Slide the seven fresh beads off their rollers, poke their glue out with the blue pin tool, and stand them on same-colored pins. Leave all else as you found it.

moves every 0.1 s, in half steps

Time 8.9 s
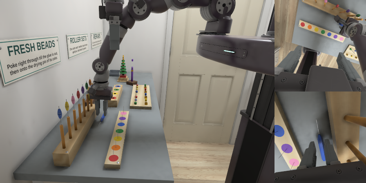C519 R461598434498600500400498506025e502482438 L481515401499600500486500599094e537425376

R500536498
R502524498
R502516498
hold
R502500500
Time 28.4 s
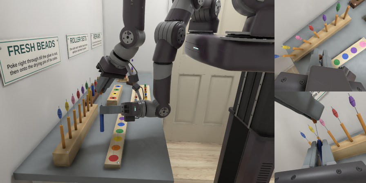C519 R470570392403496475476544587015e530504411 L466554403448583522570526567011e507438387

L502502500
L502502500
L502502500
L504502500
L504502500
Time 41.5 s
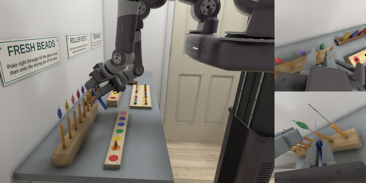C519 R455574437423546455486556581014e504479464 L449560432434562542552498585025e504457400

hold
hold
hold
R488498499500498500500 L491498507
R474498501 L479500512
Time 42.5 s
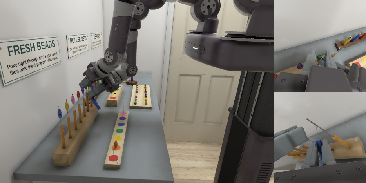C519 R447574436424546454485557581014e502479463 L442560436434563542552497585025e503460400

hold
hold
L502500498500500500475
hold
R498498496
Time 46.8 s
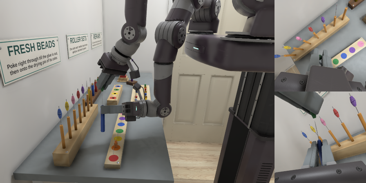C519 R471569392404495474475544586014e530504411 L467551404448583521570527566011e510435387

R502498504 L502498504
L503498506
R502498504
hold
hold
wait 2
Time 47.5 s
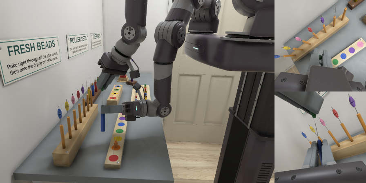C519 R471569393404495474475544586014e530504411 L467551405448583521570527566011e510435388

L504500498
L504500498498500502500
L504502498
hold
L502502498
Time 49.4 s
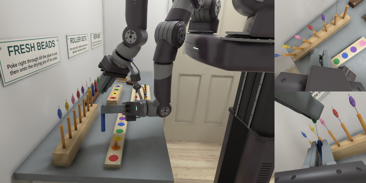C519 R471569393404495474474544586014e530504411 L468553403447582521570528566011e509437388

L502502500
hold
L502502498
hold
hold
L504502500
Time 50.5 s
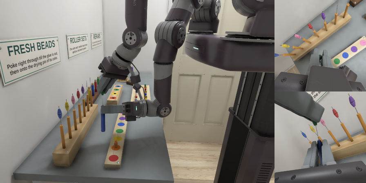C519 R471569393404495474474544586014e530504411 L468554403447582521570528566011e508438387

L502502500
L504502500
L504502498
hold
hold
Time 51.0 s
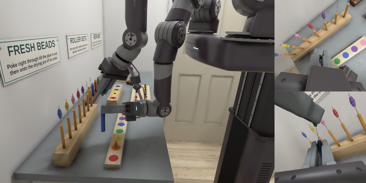C519 R471569392404495474474544586014e530504411 L468555402447582521570528566011e508439387

L502502500
hold
L502502500
hold
L504502498
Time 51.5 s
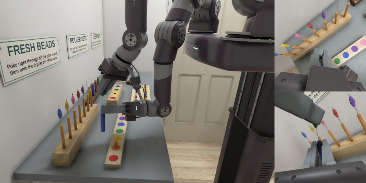C519 R471569393404495474475544586014e530504411 L468555402447582521570528566011e507439387

hold
hold
L502502500
hold
hold
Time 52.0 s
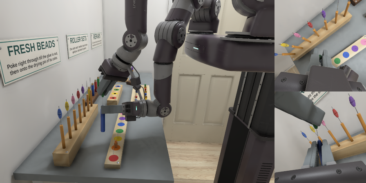C519 R471569393404495474475544586014e530504411 L468556402447582521570528566011e507440387

L502500498
L502502498
hold
hold
L502500500
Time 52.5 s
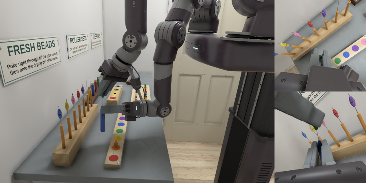C519 R471569393404495474474544586013e530504411 L468556402447582521570528566011e507440387

L502502500
hold
hold
L502500498
L502502498
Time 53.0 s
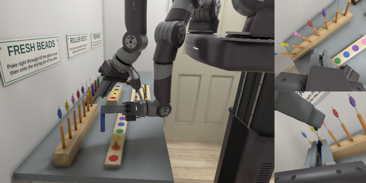C519 R471569392404495474474544586013e530504411 L468557401447582521570528566011e507441387

hold
hold
L504502500
hold
hold
L502502500
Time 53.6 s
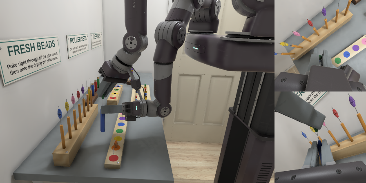C519 R471569393404495474474544586013e530504411 L468557401447582521570528566011e506441387

L502502498
hold
L504502500
R502498502 L504502500
hold
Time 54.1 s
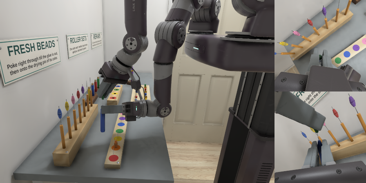C519 R471569392404495474474544586013e530504411 L468558401447582521570528566011e506442387

L502502498
hold
hold
L502502500
hold
hold
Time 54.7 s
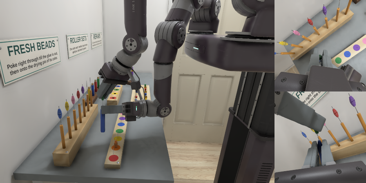C519 R471569392404495474474544586013e530504411 L468559401447582521570528566011e506442387

L504502500
hold
hold
L502502498
L502504498
L502504498
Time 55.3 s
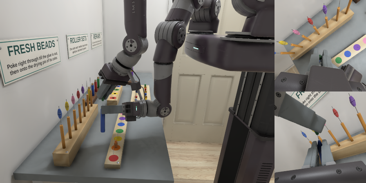C519 R471570392404495474474544586013e530504411 L468559400447582521570528566011e505443386

L504504498
L504504498
hold
hold
hold
L501490506
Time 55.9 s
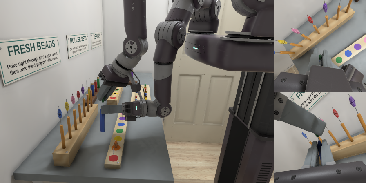C519 R471569392404495474474544586013e530504411 L468560400447582521570528566011e505444386

L501482510
L502472514
L500464516
L500460518
L500460518
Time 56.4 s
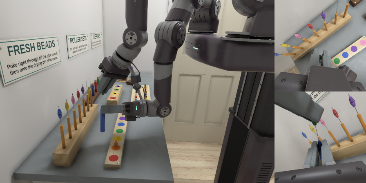C519 R471569393404495474474544586013e530504411 L468553403447582521570528566011e509437388

L504460514
R502498504 L511462507502500500500
R502498518500500498500 L522474498504500502500
R502500538499502494500 L533490488508496501500
R503502566497504488500 L534514484515492504500
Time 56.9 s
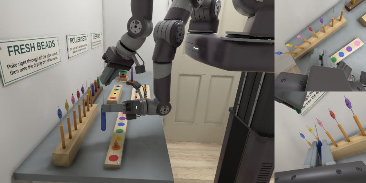C519 R471570396403497474476545586013e528503413 L472546403447581523569526568011e513431387

R504502592496508482500 L533536486519490506500
R504502606496508480500 L533548488521490506500
R504502606496508480500 L531552491523490506500
R504496596496508482500 L526562503525488505500
R503486582496506486500 L522572518525488507500
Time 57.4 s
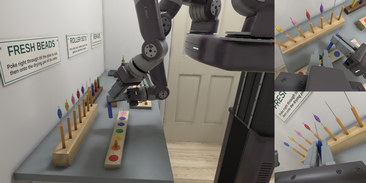C519 R471570422403513480489551585013e518495428 L479559401440573532561515578011e505448386

R501480568497506488500e478482541 L519582530527488507500e469630534
R503476560497506490500 L516586534527488507500
R501480544499504492500 L511580529521490506500
R503486530499502494500 L508570521515492504500
R504492514 L505548511508496503500
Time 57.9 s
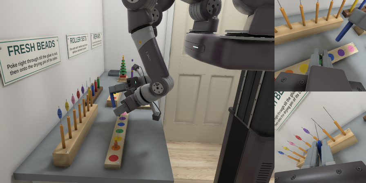C519 R471566435404521484497553585013e512486441 L482580409433562540552501585011e503479394

L502528502
L502512498
hold
hold
hold
L500500502
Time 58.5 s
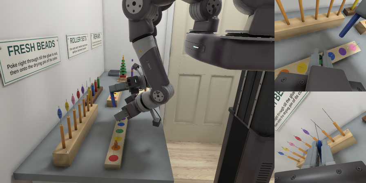C519 R471565436404522484498553585013e512486441 L482584409432561541552500586011e503483394

hold
L500504502
L502506500
L502506500
L502506500
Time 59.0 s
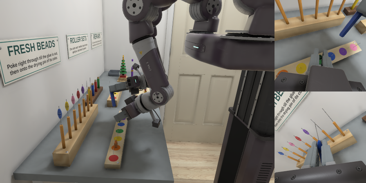C519 R471565436404522484498553585013e512486441 L482585409432561541552500586011e503484394

L502506500
L502506500
hold
hold
hold
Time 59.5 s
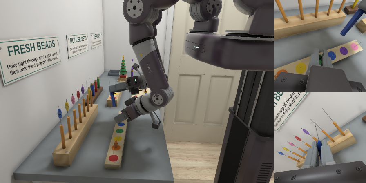C519 R471566436404522484498553585013e512486441 L482587409433562541552500586011e503486394

hold
hold
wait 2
L500498498
hold
hold
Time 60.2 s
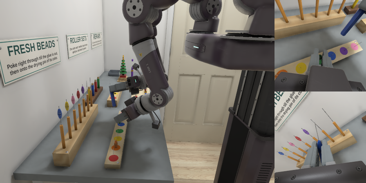C519 R471565436404522484498553585013e512486441 L482587409433562541552500585011e503486394

L502510500
L502522500
L502534500
L502536500
L502528500
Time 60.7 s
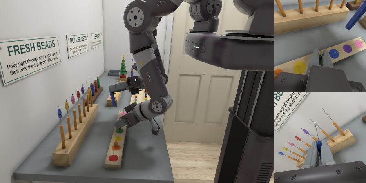C519 R471565436404522484498553585013e512486441 L482594409432561541552500586011e504492394

L502516500
hold
L502500498500500500514
hold
L502498500
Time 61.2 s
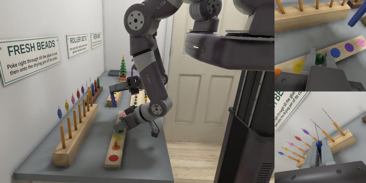C519 R471565436404522484498553585013e512486441 L482595409432561541552500586025e504494393

hold
hold
hold
hold
hold
L502482500
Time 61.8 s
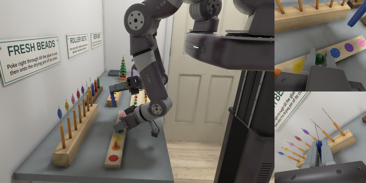C519 R471565436404522484498553585013e512486441 L482595409433562541552500586025e504494393

L502464500
R500500498500496498500 L494442503
R495502494499494494500 L483426506
R489506489499486488500 L457422513502500500500
R484510484500480482500 L434428519502500498500
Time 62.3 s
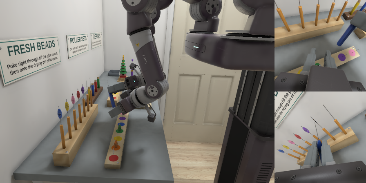C519 R470567434407527477495554584013e510484444 L476579411433562541552499586025e502478393

R480514480500474478500 L420430523
R480516478500472478500 L416432523502500498500
R478514478500472478500 L418436523502500498500
R475514477500474478500 L420440523
R467516471500480484500 L438456519
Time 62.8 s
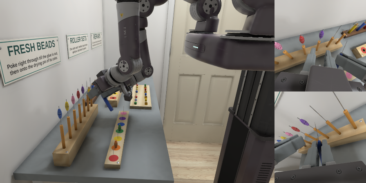C519 R463571429421544457486556582013e506477454 L454562417434562542552498586025e501459390

R459516470499488492500 L455472513
R461514474500496496500 L473486507502500500500
R472508481 L486494504
R487504489
L502498500500500500500
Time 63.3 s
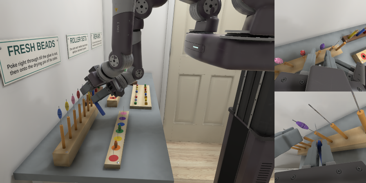C519 R455574423424546454485556581013e504479451 L449560418434562542552497585025e500456390

hold
hold
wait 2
R502498498
hold
R502498498 L502498500
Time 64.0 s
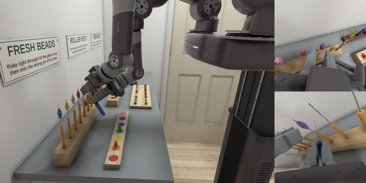C519 R455574423423545454485556581013e504479451 L449560418434562542552497585025e500456390

hold
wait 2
R488496501 L490498505
R474496501 L479498512
R468498499 L473500515
R468498498 L475500515
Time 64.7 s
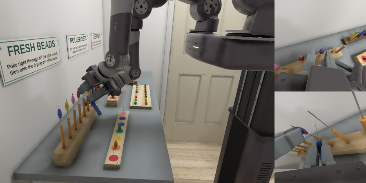C519 R450574423424545454485556581013e503479451 L445560420434562542552497586025e500458390

R475496495 L481498512
R487496493 L489498507
R495498494
L500496500
hold
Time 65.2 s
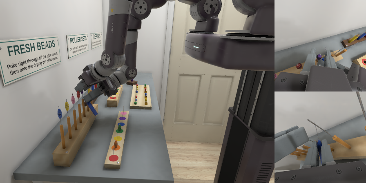C519 R447574423424546454485556581013e502479451 L442560423434562542552497585025e500458391

hold
hold
L502500498500500500475
hold
hold
